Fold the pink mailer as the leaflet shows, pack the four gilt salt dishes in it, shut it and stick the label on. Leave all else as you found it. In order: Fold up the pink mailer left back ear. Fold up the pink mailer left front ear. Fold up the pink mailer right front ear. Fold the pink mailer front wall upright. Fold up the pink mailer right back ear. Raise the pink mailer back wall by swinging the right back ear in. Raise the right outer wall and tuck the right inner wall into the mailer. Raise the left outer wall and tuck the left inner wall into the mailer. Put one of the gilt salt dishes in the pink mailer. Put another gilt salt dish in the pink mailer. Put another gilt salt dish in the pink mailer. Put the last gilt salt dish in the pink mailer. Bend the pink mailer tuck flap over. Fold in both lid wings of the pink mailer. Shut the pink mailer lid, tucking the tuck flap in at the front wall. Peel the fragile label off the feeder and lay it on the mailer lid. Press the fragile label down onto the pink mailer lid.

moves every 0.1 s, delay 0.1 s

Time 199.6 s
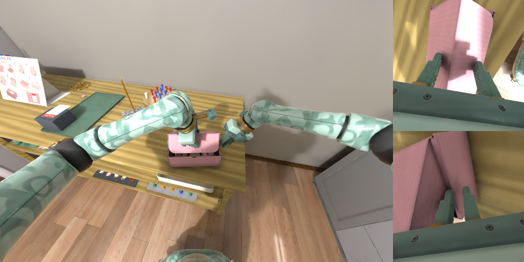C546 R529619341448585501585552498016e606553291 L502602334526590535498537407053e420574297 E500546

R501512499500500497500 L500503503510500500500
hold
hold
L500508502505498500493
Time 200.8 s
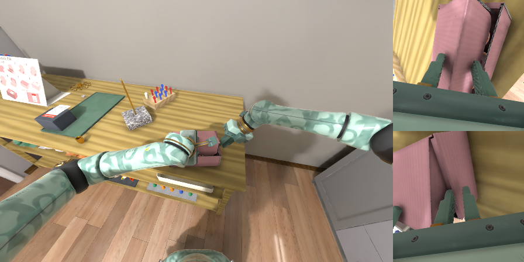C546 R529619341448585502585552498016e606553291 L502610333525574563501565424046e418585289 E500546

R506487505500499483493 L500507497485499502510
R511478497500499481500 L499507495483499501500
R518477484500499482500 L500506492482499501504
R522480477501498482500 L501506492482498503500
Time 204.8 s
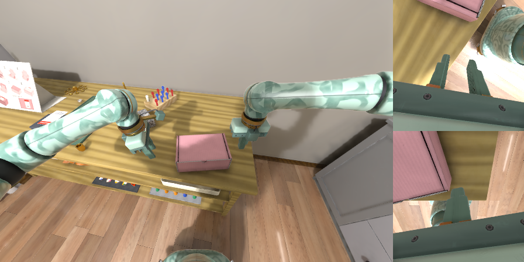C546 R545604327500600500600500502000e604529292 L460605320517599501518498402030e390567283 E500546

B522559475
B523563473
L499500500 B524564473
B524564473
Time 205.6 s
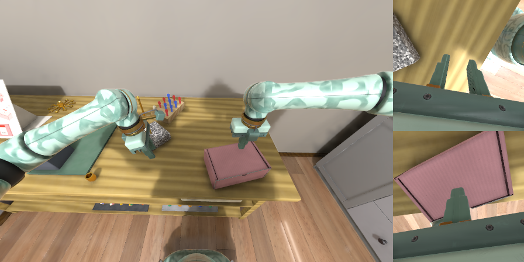C546 R545604327500600500600500502000e604529292 L461605320517599501518498402030e391567283 E500546

B518548480
B515542482
B512535485
B510527489
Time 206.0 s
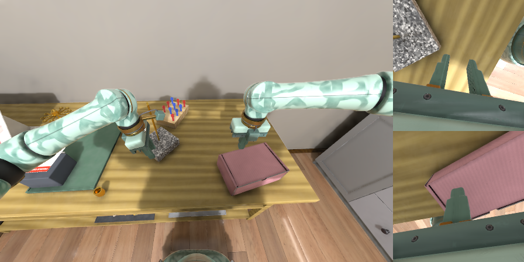C546 R545604327500600499600500502000e604529291 L461605319517599501518497402030e391567283 E500546

B507519492
B503510496
hold
hold
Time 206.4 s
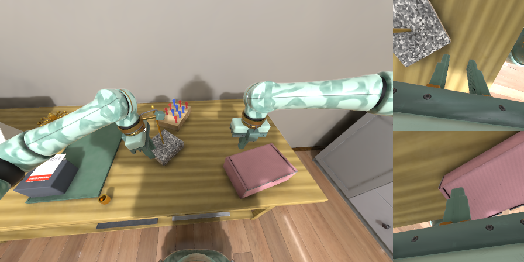C546 R545604327500600499600500502000e605529291 L461605319517598501518497402030e391567283 E500546

hold
hold
hold
hold
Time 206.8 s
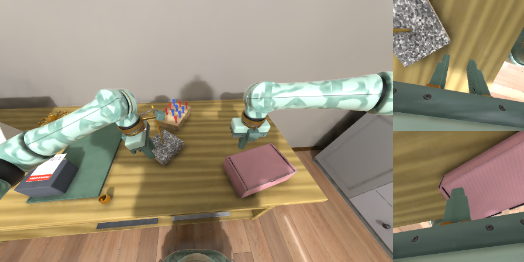C546 R545604327500600500600500502000e604529292 L460605320517599501518498402030e390567283 E500546

hold
L491499501503493504500
L482499502505487507504
L478498502506484508500
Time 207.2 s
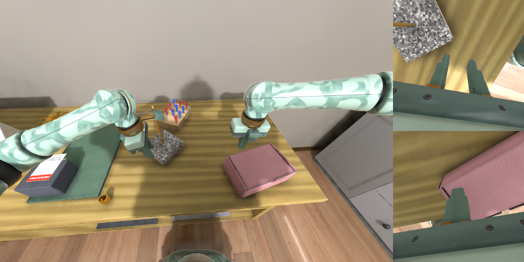C546 R545604327500600500600500502000e604529292 L458604320513599505525501403030e390566283 E500546

L478498502506484509500
L479498502506484509500
L479499503506484508503
L479499503506485508500
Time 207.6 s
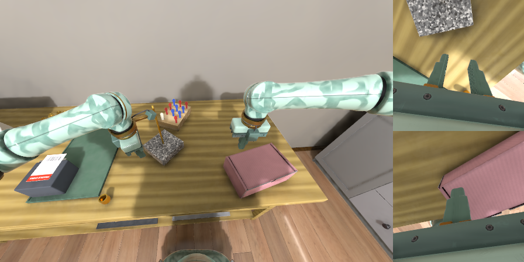C546 R545604327500600500600500502000e604529292 L448604321498599515547515413037e386562281 E500546

L479498502505485509500
L479498502505484509500
L479498502506484509504
L479498502506484509500
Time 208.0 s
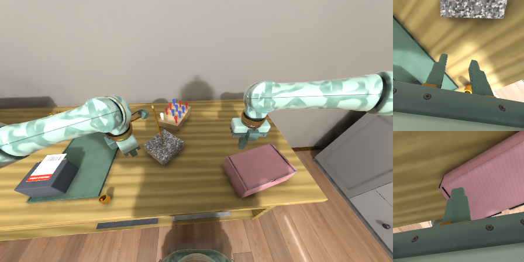C546 R545604327500600500600500502000e604529292 L439603323480596521563529428041e384558281 E500546

L479498502506484508500
L479498503506484508500
L479498502506485509504
L479498502506485509500
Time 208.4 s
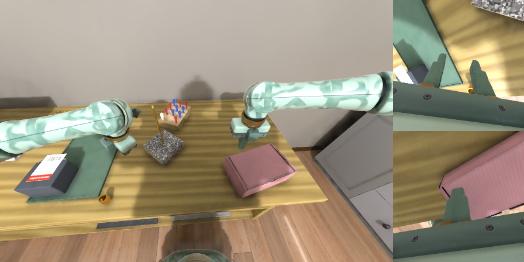C546 R545604327500600500600500502000e604529292 L430603324463590523573544448045e384553281 E500546

L479498502506484508500
L479499502505484508500
L479499503505484509504
L479498503506484509500
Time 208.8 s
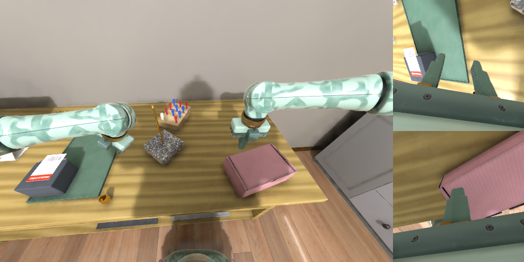C546 R545604327500600500600500502000e604529292 L420602325446582520576557470049e384549283 E500546

L480498502506485509500e506482507
L479498502506485508500e507482507
L479498503506484508504e507484507
L479499502506484508500e509487508
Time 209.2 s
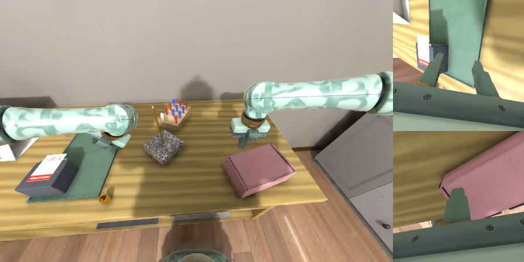C546 R545604327500600500600500502000e604529292 L411602327432572513572569494053e387542286 E500546

L479498502506484509500e508490507
L480498502506484509500
L480498502506485508504
L479498502506485508500
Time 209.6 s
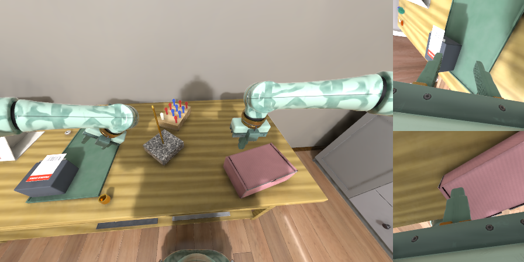C546 R545604327500600500600500502000e604529292 L401601328421562501561577518057e390537289 E500546

L479499502505484508500
L479498503506484508500
L479498503506485509504
L479498502506485509500
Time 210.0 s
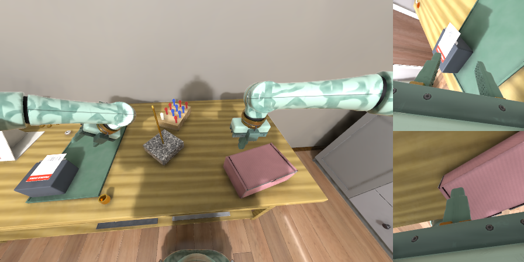C546 R545604327500600500600500502000e604529292 L392601329416552486544581538061e394535291 E500546

L480498502506485508500
L479498502506484508500
L479499502506484508505
L479500502506485509500
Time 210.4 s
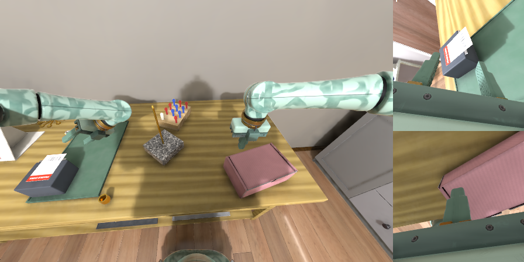C546 R545604327500600500600500502000e604529292 L382600330415543469522582553067e398535294 E500546

L479501502506485509500e510513506
L479505501506485508500e509519505
L480510500505487507500e508523503
L480520498503493504500e504526501
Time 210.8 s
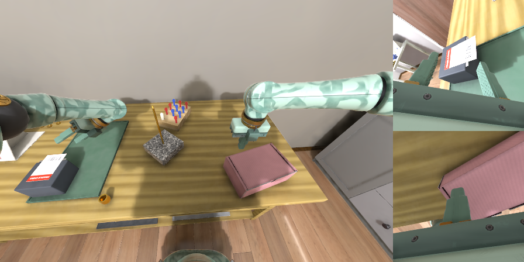C546 R545604327500600500600500502000e604529292 L373602332419535453498578563066e403541297 E500546

L482527496e499525497
L489518496e497517498
L496506498500501500500
hold
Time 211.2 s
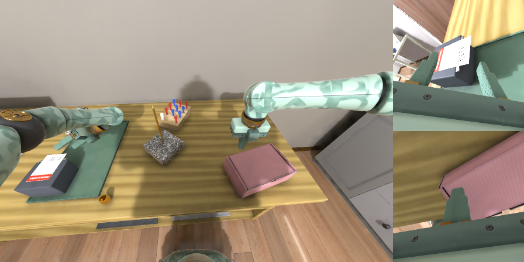C546 R545604327500600500600500502000e604529292 L367610330420534451493577564066e404551297 E500546

hold
hold
hold
L496504492
L490508485
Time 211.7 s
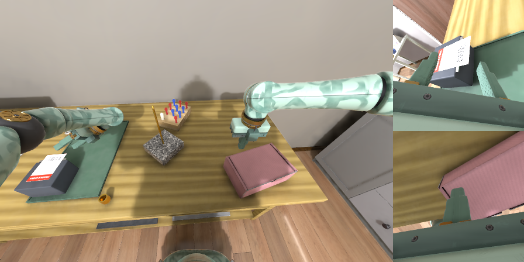C546 R545604327500600500600500502000e604529292 L367610330420534451494577564066e404551297 E500546

L487509484
L488507487
L489506490
L490504493
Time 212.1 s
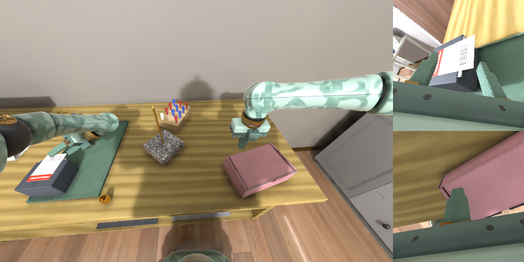C546 R545604327500600500600500502000e604529292 L362614325420534451494577564066e398551294 E500546

L493500497
L498497502500500500460
L500496504500500500460
L500497503500500500460
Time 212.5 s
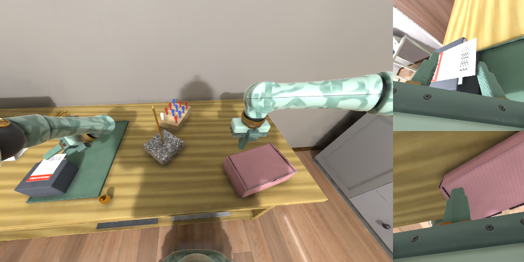C546 R545604327500600500600500502000e604529292 L359614323420534451494577564050e397552292 E500546

L500498500500500500474
L500498500
L500493499
L500485499
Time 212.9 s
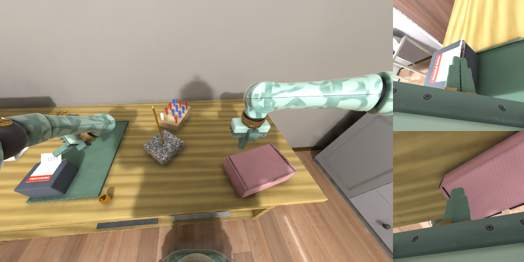C546 R545604327500600500600500502000e604529292 L359614324420534451494577564000e397552293 E500546

L501474498
L501465499501502500500
L500464499500508500500
L501467499500515500500
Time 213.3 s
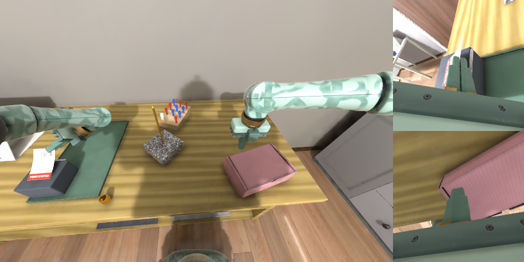C546 R545604327500600499600500502000e604529292 L359603324419534452495577564000e393543291 E500546

L508472500500518501500
L516477501500519501500
L524486503500519500500
L530495503500518500500
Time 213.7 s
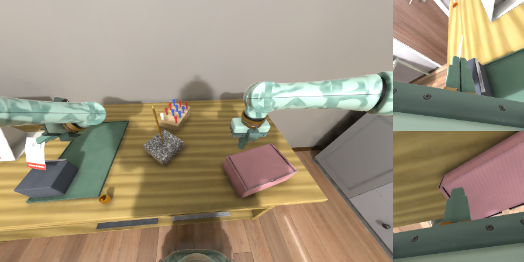C546 R545604327500600499600500502000e604529292 L363591324409534475511576563000e386531284 E500546

L531500503500518501500e502496501
L531501503500518501500e501499501
L531501503500518500500
L531500504500519500500
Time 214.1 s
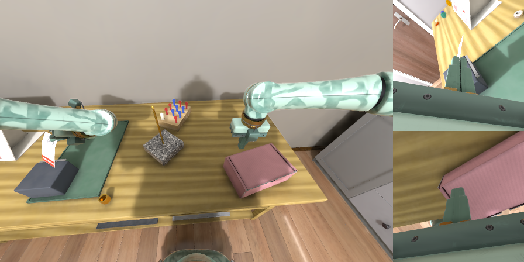C546 R545604327500600500600500502000e604529292 L376590326406534502528576558000e386528284 E500546

L531500503500519500500
L531500503500518500500
L531500503500518500500e504504504
L531501503500519500500e502505503
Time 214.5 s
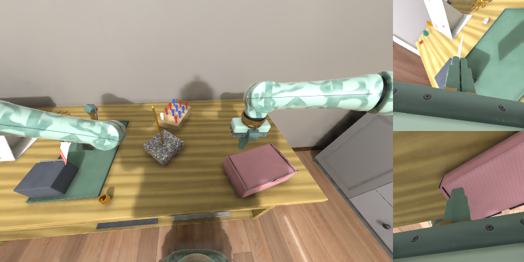C546 R545604327500600500600500502000e604529292 L392590328411534531545576546000e388528285 E500546

L531501503500519500500e502506503
L531500503500518501500e503508504
L531500503500519501500e500509502
L529501503500518500500e500511501
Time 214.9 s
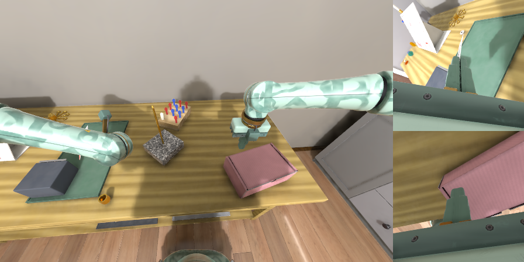C546 R545604327500600500600500502000e604529292 L404590329422534552555577533000e389530287 E500546

L518500502500511500500
hold
hold
hold
